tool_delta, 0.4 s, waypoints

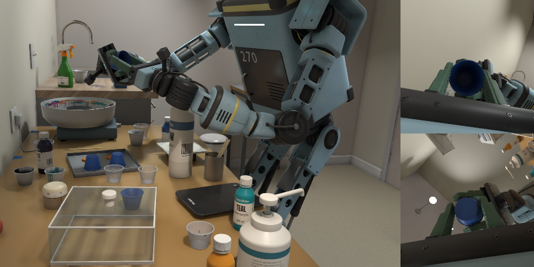R -227 89 1085, 35 -10 -93, 41 91 6, 47. L -214 77 1081, -84 -36 41, 47 -9 88, 51. Base. Camera 1117, 1 25 97, 100 -5 0

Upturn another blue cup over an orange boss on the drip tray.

R500500500500500500498 L500500500500500500519 B500500500
